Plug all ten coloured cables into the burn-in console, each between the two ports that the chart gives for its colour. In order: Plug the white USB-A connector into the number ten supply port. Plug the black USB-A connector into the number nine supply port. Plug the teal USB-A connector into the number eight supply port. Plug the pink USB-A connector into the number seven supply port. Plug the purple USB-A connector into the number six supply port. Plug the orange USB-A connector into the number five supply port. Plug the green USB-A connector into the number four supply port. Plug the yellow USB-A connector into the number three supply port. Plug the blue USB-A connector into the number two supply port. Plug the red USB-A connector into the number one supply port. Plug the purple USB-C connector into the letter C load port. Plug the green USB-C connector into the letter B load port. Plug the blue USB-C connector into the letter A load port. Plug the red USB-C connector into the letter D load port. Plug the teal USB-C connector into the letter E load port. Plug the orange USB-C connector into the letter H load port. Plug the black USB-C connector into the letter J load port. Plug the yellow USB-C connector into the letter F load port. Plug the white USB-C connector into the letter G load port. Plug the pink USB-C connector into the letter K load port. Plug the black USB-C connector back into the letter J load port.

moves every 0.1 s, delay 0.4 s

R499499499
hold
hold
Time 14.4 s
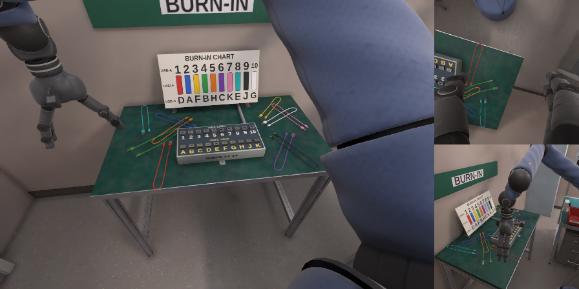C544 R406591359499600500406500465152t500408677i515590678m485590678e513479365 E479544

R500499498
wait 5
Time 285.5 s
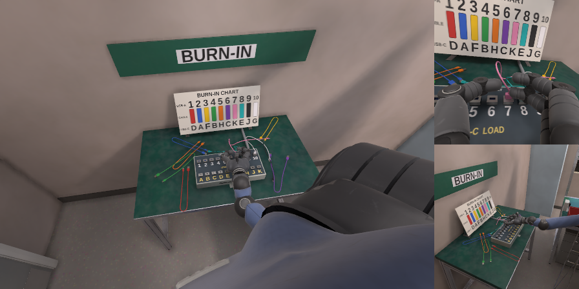C550 R526709415497531595600492506015t500480659i515519660m485515660e597679247 E465550

R500495496
R500489491t500499500i500502500
R500479483500500494500m500501500e505497492
R501470477499499487500
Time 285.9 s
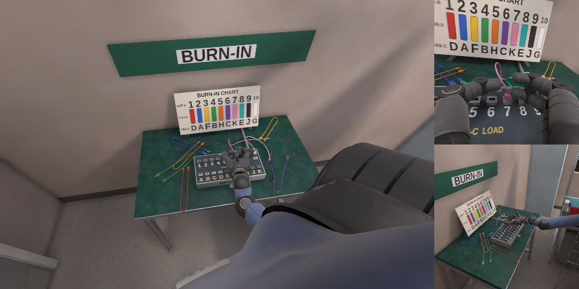C550 R526709415497531595600492505017t500479659i515519660m485518660e597679247 E465550

R506461475500497478500
R515457476502496470500
R530460486504496463500
R542467497506496458500e527488502
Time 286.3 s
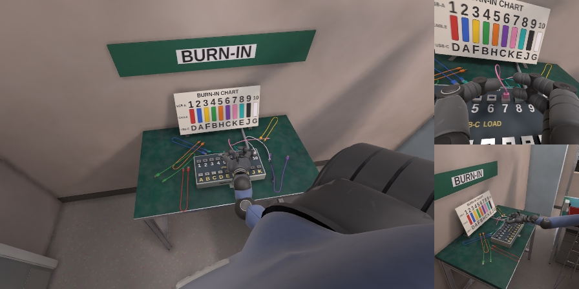C550 R526701409499532595598483506020t500478659i515521660m485520660e598678243 E465550

R548475505505497455500e531486509
R550482509503498454500e529486511
R549488510499500454500e524489511
R547491509495501455500e520491513
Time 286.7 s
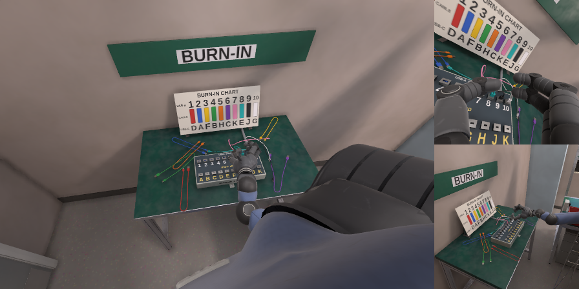C550 R538685403508526596576436511020t500478659i515521660m485520660e606674241 E465550

R546494509488501456500e517492515
R546496509481501459500e514494519
R543498509475500465500e514494523
R539500509471499470500
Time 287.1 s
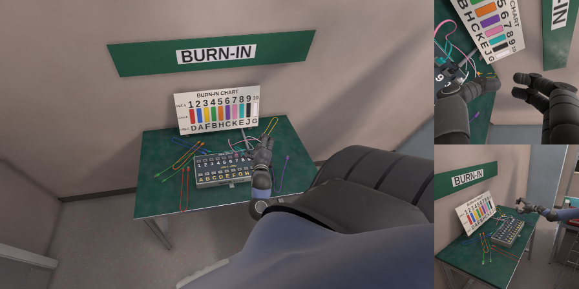C550 R559679407520518596519403514020t500478659i515521660m485520660e617668245 E465550

R537503509466496475500e492507519
R535508509462493479500e477517517
R530512508464491485500e483513521
R523515507468490491500e475516515
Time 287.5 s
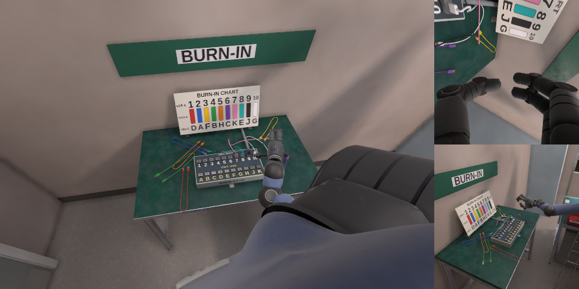C550 R578679411532535588468417545020t500478659i515521660m485520660e624665254 E465550

R520516505470490494500e458523512
R516516502474489497500e434533511
R510515502479489500500
R506517501482490501500
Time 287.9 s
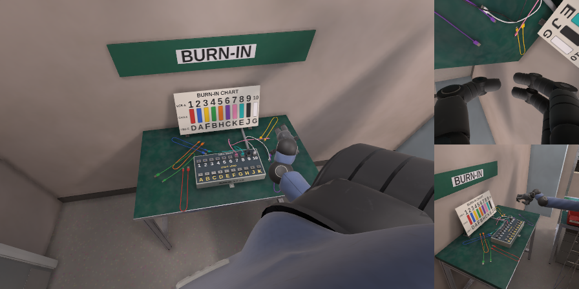C550 R592686414534567566444458571020t500478659i515521660m485520660e616671260 E465550

R506516502483491501500
R510518503482489502500
R510526503480485504500
R508531503478482506500
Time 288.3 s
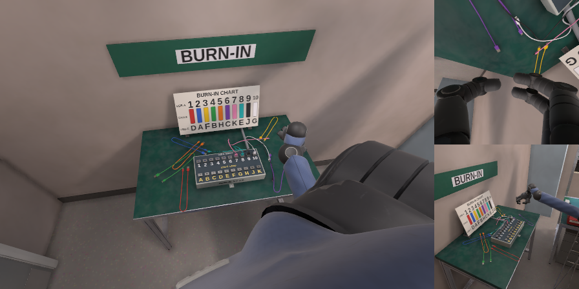C550 R597694415527585545431484571020t500478659i515521660m485520660e589683266 E465550

R507535503479481507500
R508542503481479509500e473498544
R506546501484481509500
R503540500490487507500
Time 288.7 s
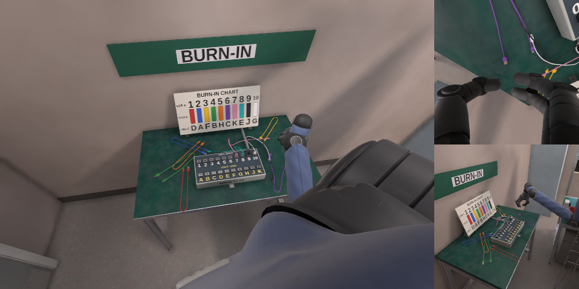C550 R601706416514596523418499557020t500478659i515521660m485520660e572687281 E465550

R501530499496493503500
R500518498
R500509498
R500503499
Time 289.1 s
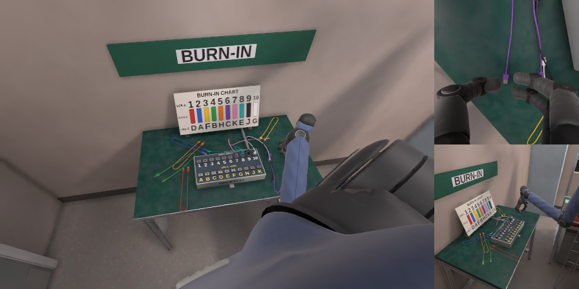C550 R604725416498600501406497533020t500478659i515521660m485520660e561686295 E465550

hold
hold
hold
hold
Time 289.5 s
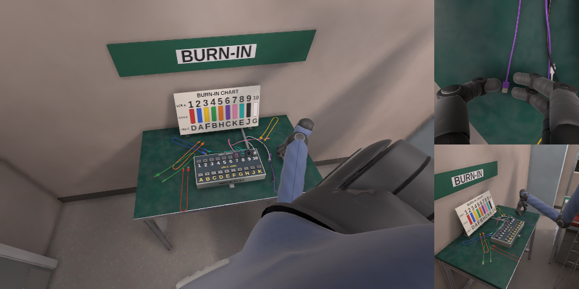C550 R604730416497600500405497531020t500478659i515521660m485520660e559687295 E465550

R500501499
R500503499
R499503499
R499502499
R500502499
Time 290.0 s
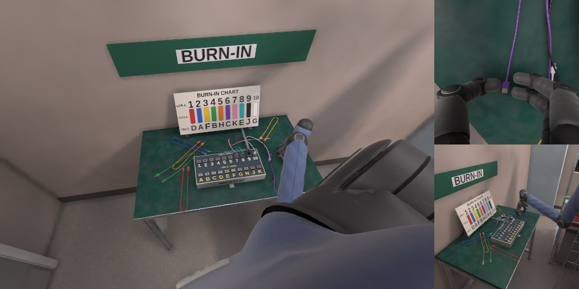C550 R604731416497600501405497531020t500478659i515521660m485520660e559687295 E465550

R500502499
R500502499
R500503499
R500503499
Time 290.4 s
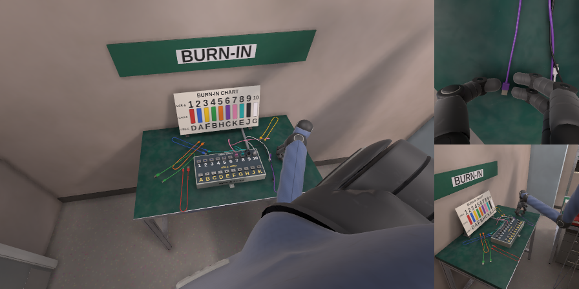C550 R604733416497600501405497531020t500478659i515521660m485520660e559687295 E465550

R499502499
R500502499
R500502499
R500498499
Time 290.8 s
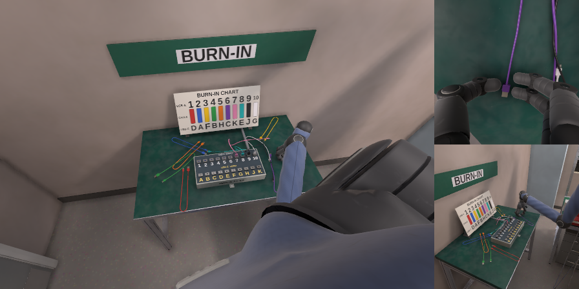C550 R604735416497600501405497531020t500478659i515521660m485520660e558687295 E465550

Rt500499501
hold
hold
hold
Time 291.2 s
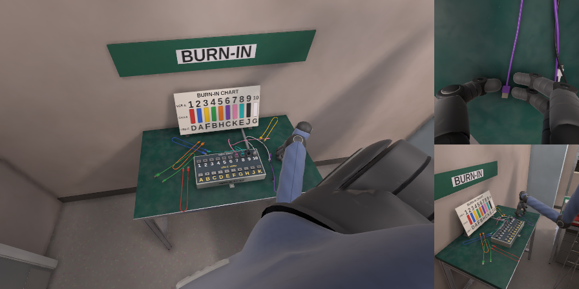C550 R604735417497600501405497531020t500479658i515521660m485520660e558687295 E465550

hold
R500498499501499500500
R500499499
R500499499501498500500t500505500i500495500m500495500
hold
Ri500495500m500495500
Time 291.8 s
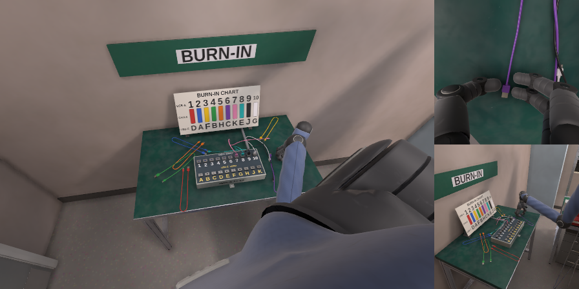C550 R604735416497600501405497531020t500478658i515521660m485520660e558687295 E465550

Rt500503500i500495500m500495500
Rt500503500i500495500m500495500
R499499499t500498500i500495500m500500499
Ri500495500m500501499
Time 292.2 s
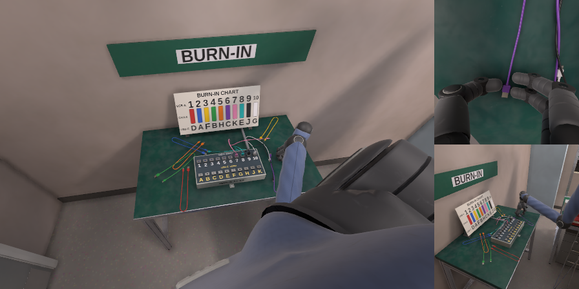C550 R604735417497600502404497529012t500482658i515517660m485516660e557687295 E465550

Ri500495500
Ri500495500
Ri500495500
R500500499i500495500
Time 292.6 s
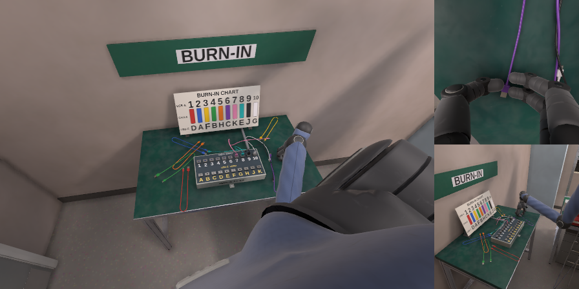C550 R604735417497600502404497529008t500483658i515512660m485514660e557687295 E465550

Rt500501500i500499499
R500499499t500504499i500499499m500497499
Ri500499499
hold
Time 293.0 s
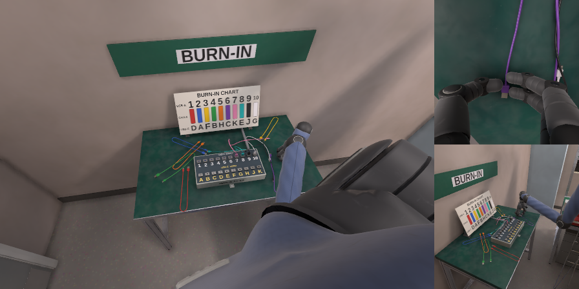C550 R604735417497600502404497529007t500481658i515507660m485515660e557687295 E465550

Rt500503499
hold
hold
R500498499t500504499i500498499m500497499
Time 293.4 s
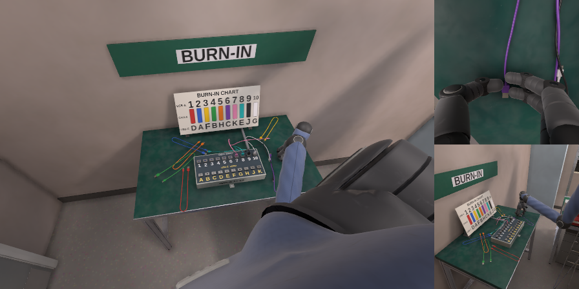C550 R604735417497600502404497529005t500483658i515506660m485515660e557687295 E465550

R500495499i500497499m500496499
R500491499
R500486498i500498499
R500483499i500498499
R500483499t500504498i500497499
R500489499t500505498m500496499
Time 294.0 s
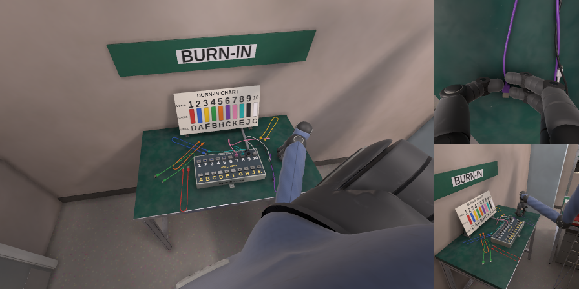C550 R604734417497600502404497529004t500484658i515505660m485515660e558687295 E465550

R500495499i500497498m500496498
Ri500496498m500495498
Rt500505497
R499497499t500506497
